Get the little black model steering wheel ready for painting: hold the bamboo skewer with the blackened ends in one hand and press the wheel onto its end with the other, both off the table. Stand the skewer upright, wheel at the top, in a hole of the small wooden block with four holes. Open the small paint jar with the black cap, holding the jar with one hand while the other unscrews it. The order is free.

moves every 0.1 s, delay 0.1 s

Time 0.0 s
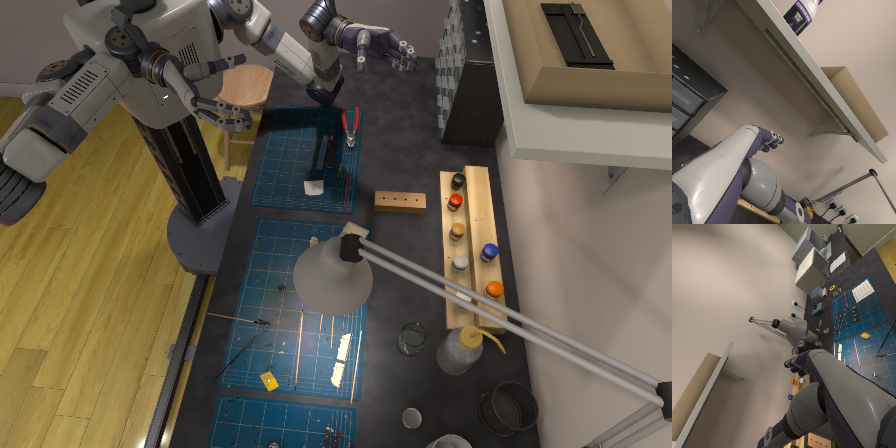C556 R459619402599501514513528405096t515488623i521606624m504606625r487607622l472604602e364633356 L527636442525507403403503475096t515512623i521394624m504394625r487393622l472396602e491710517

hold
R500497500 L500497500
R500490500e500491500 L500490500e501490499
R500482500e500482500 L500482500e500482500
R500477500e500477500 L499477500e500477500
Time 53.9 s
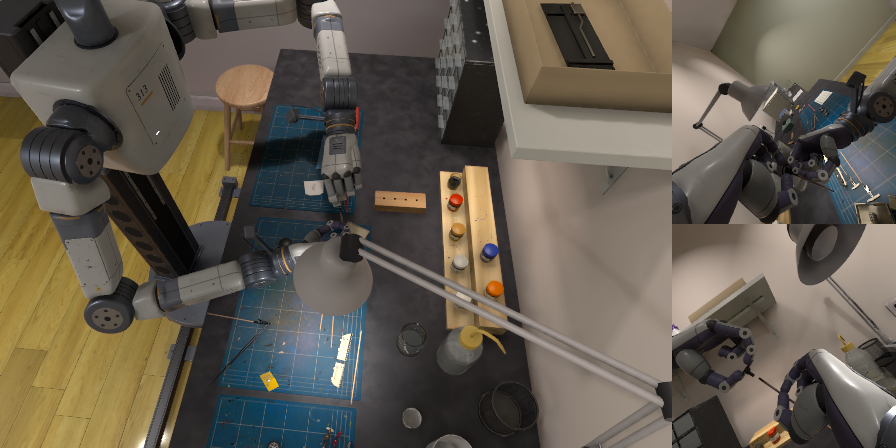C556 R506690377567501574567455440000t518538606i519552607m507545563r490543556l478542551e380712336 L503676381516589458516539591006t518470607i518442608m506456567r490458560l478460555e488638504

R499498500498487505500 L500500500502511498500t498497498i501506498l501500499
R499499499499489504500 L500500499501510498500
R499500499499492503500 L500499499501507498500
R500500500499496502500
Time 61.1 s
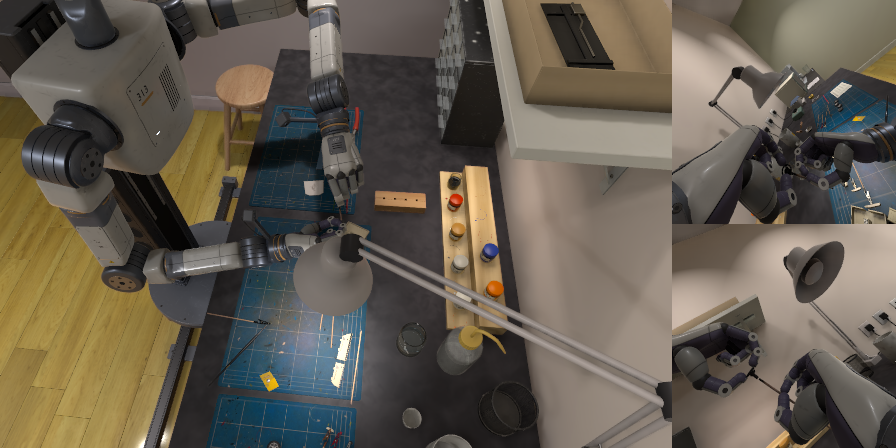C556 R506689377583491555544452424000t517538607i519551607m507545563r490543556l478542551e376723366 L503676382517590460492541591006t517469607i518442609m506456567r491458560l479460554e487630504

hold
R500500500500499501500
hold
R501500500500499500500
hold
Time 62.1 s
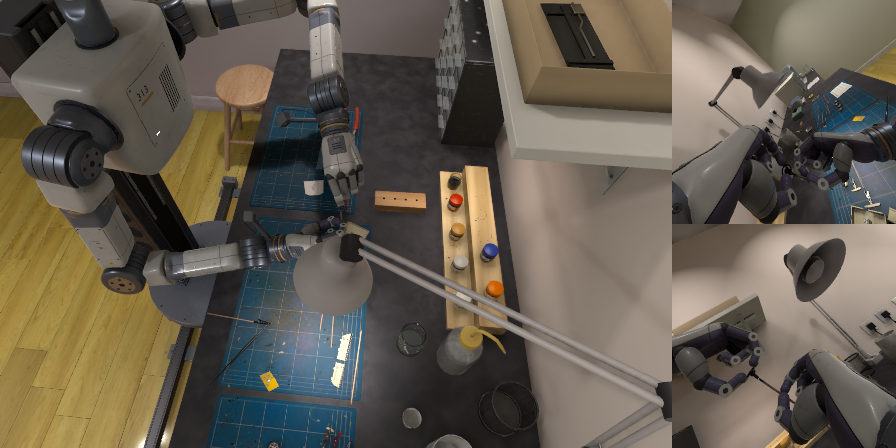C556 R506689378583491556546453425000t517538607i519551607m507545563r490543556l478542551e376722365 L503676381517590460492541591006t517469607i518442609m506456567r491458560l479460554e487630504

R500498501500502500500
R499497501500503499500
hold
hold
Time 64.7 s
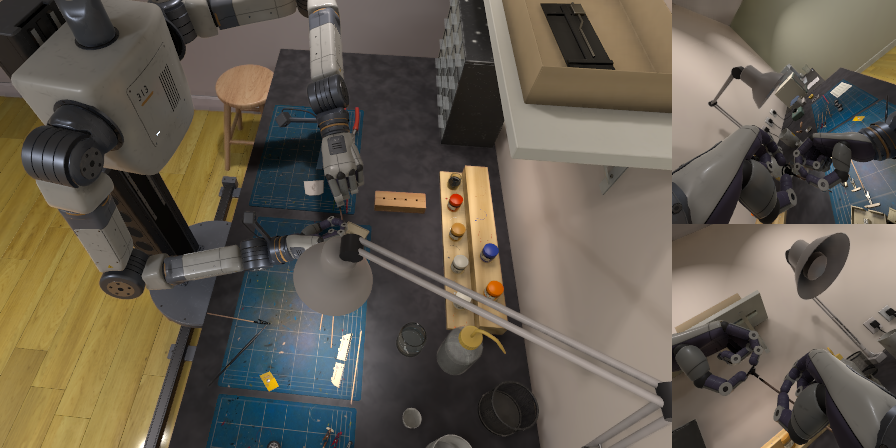C556 R506689378581493558548452427000t518538607i519551607m507545563r490543556l478542551e376722362 L503676382517590460492541591006t517470607i518442609m506456567r491458560l479460554e487630504

R500500500500498501500
hold
Lt501498498i501506496
hold
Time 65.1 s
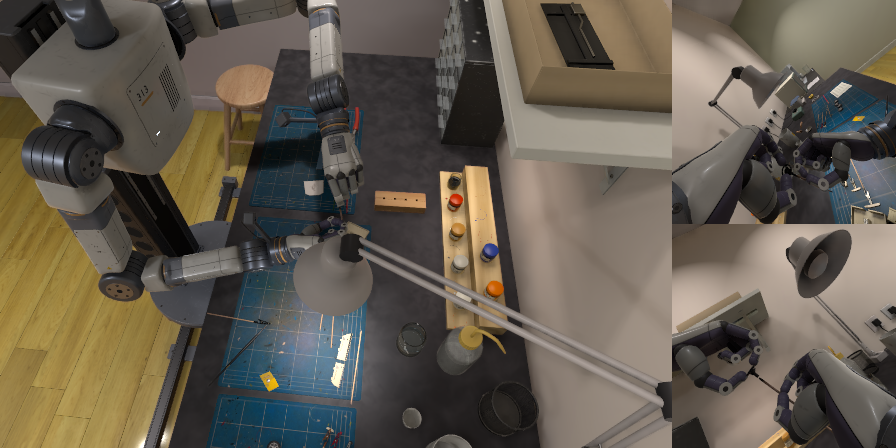C556 R506689378580493560550452428000t518538607i519551607m507545563r490543556l478542551e376721360 L503676381517590460492541591006t517470607i518442609m506456567r491458560l479460554e487630504

hold
R501500500500499500500
hold
R500500499500499501500
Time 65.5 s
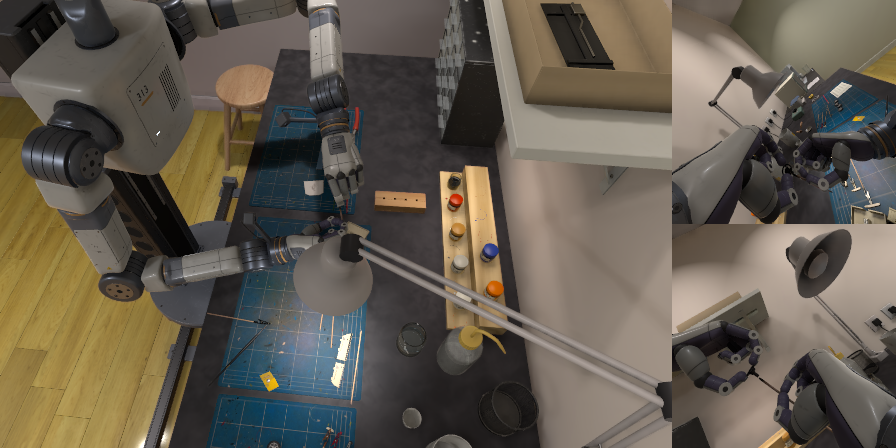C556 R506689378580493560550453428000t518538607i519551607m507545563r490543556l478542551e377721359 L503676382517590460492541591006t518470607i518442608m506456567r491458560l479460554e487630504

hold
hold
hold
R500498501500501499500
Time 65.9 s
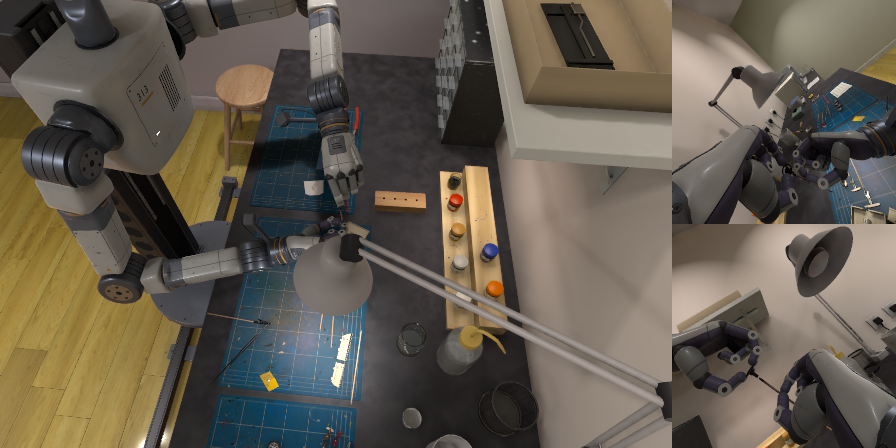C556 R506689378579494561551453428000t518538607i519551607m507545563r490543556l478542551e377721359 L503676382517590460492541591006t518470607i518442608m506456567r491458560l479460554e487630504

R499497501500503499500
hold
hold
R500499500
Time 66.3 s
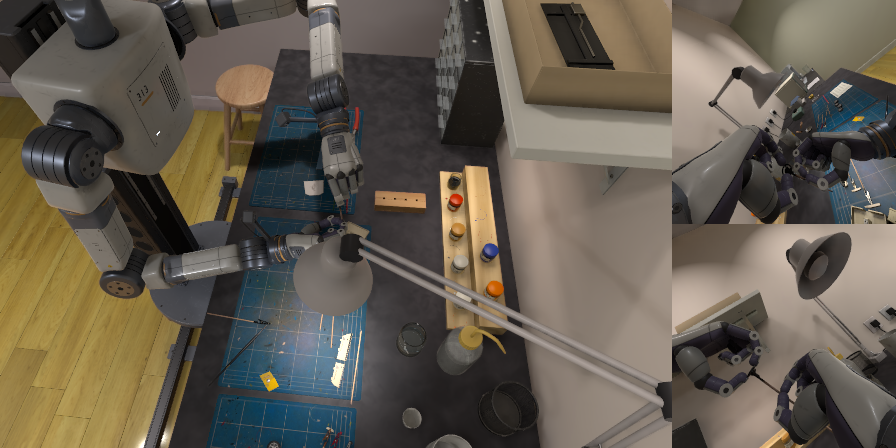C556 R506688378581493559549453427000t518538607i519551607m507545563r490543556l478542551e376722362 L503676382517590460492542591006t518470607i518442608m506456567r491458560l479460554e487630504

hold
hold
R501502500500498500500
R501505499500497500500
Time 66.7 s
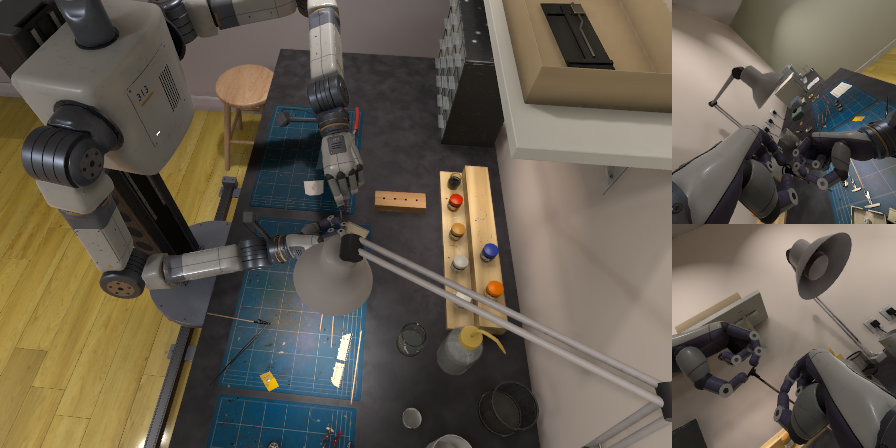C556 R506688378581493559549453427000t518538607i519551607m507545563r490543556l478542551e376722362 L503676382517590460492541591006t518470607i518442608m506456567r491458560l479460554e487630504

R501505498
hold
R500501500500500501500 Lt498498498
hold
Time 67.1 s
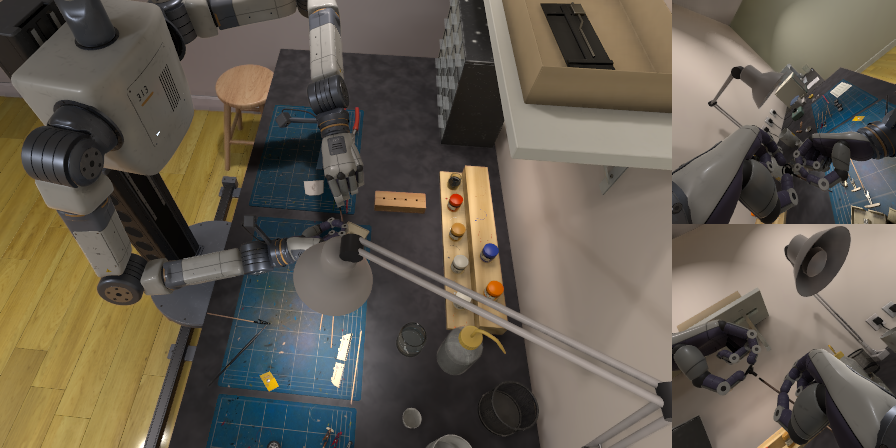C556 R506690377579493561551453428000t518538607i519551607m507545563r490543556l478542551e377721358 L503676381517590460492541591006t518470607i518442608m506456567r491458560l479460554e487630504

R500500500
hold
R500498500500501499500
R499496501
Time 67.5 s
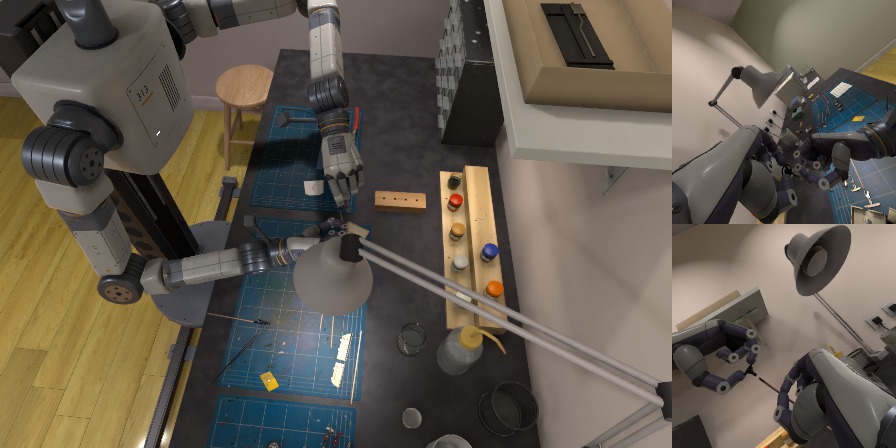C556 R506690377579494561551453428000t518538607i519551607m507545563r490543556l478542551e377721358 L503676381517590460492541591006t517470607i518442608m506456567r491458560l479460554e487630504

R499497501500501500500
hold
hold
R500500500500501499500
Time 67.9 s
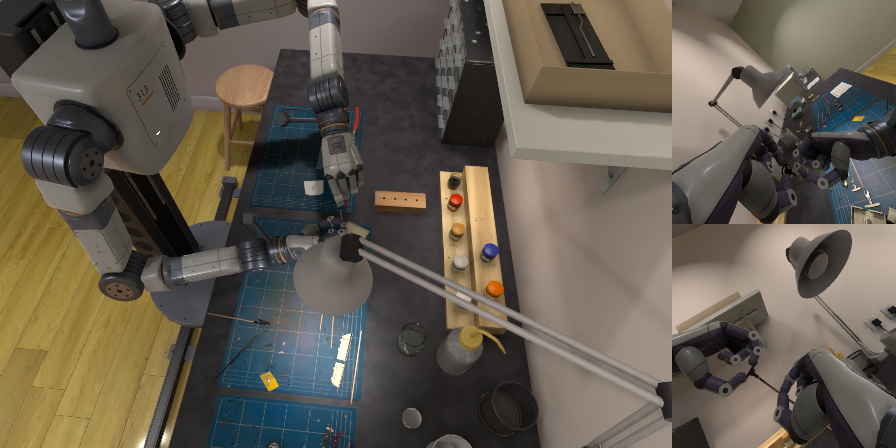C556 R506689378580494560550453428000t518538607i519551607m507545563r490543556l478542551e376722360 L503676382517590460492541591006t517470607i518442608m506456567r491458560l479460554e487630504

hold
hold
R500500500500501500500
R500500500
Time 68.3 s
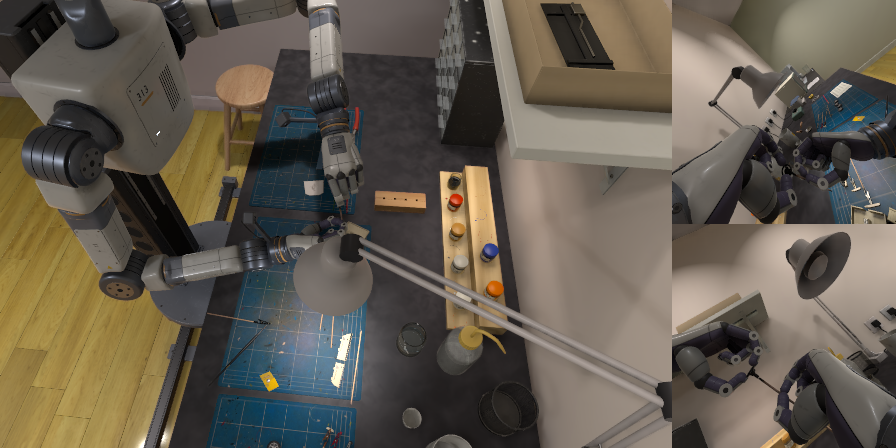C556 R506689378581493559549452427000t518538607i519551607m507545563r490543556l478542551e376722361 L503676382517590460492541591006t517470607i518442608m506456567r491458560l479460554e487630504

hold
hold
R500498500
R500497501
hold
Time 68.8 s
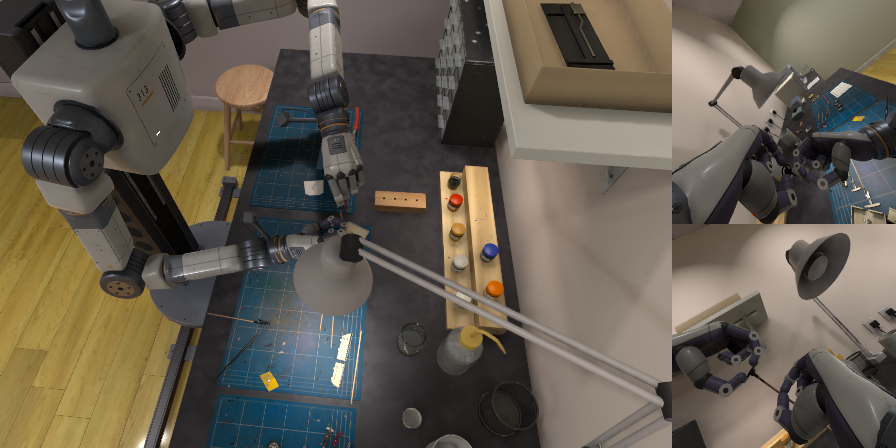C556 R506689378581493558549452427000t518538607i519551607m507545563r490543556l478542551e376722362 L503676381517590460492541591006t517470607i518442608m506456567r491458560l479460554e487630504

R499498501 Li501505498
hold
hold
R500500500
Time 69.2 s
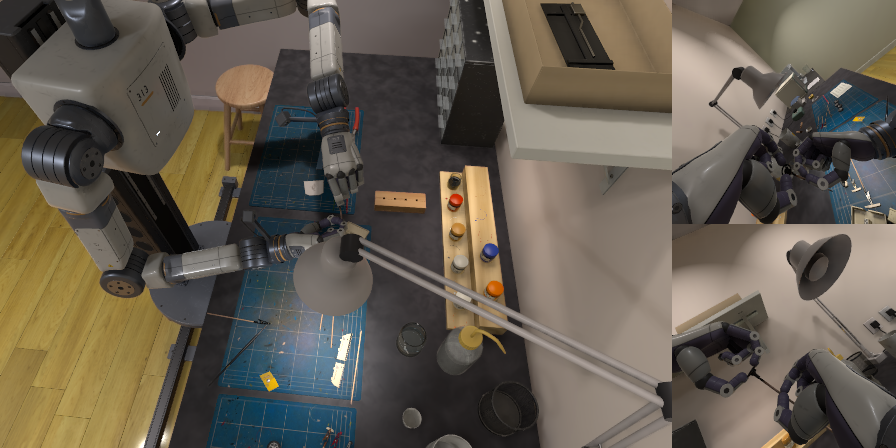C556 R506688378581493558549452427000t518538607i519551608m507545563r490543556l478542551e376722362 L503676382517590460492542591006t517470607i518442608m506456567r491458560l479460554e487630504

hold
R500501499
hold
hold
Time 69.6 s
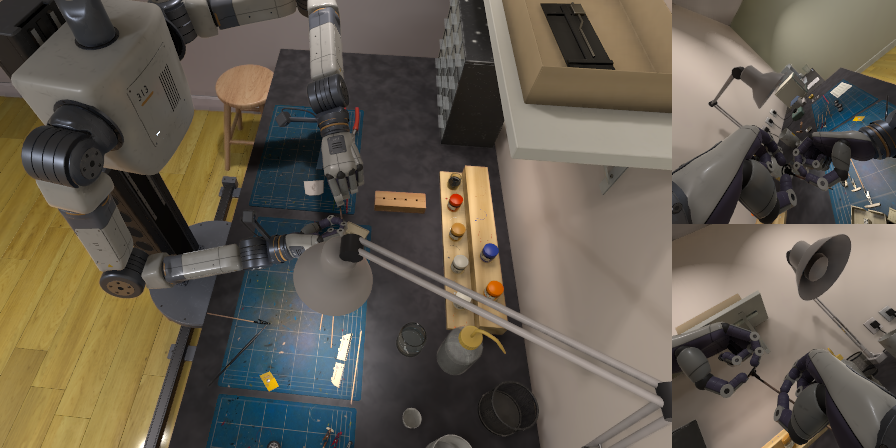C556 R506688378581493558548452427000t518538607i519551608m507545563r490543556l478542551e376722362 L503676382517590460492541591006t517470607i518442608m506456567r491458560l479460554e487630504

hold
R500501500
R500501499
hold
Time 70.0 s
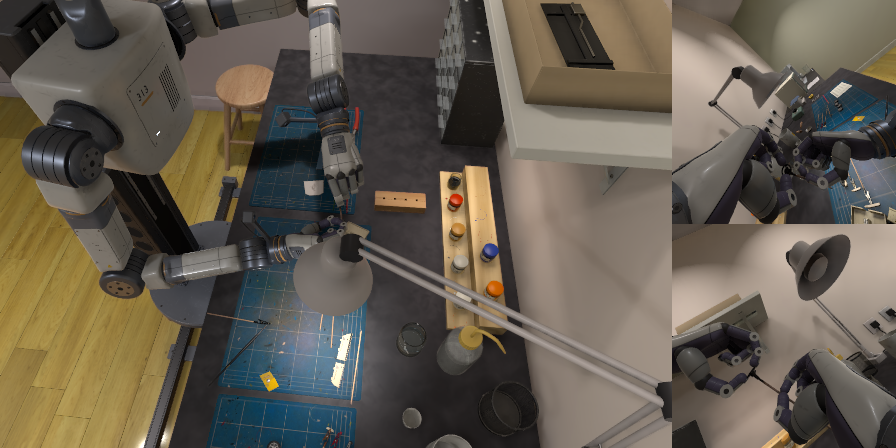C556 R506688378581493558548452427000t518538607i519551608m507545563r490543556l478542551e376722362 L503676382517590460492541591006t517470607i518442608m506456567r491458560l479460554e487630504

R500501499
hold
hold
R500501501
R500501501501501500500
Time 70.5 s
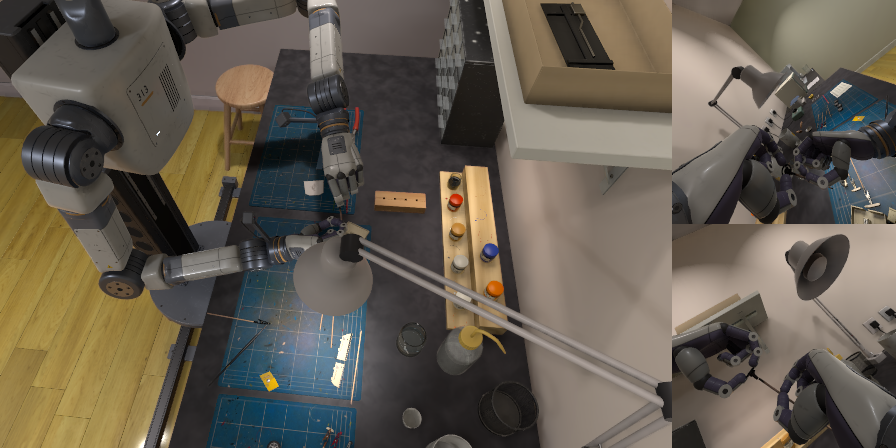C556 R506689377581493558548452427000t518538607i519551608m507545563r490543556l478542551e376722361 L503676381517590460492541591006t517470607i518442608m506456567r491458560l479460554e487630504

R500500501
Lt501498498
hold
hold
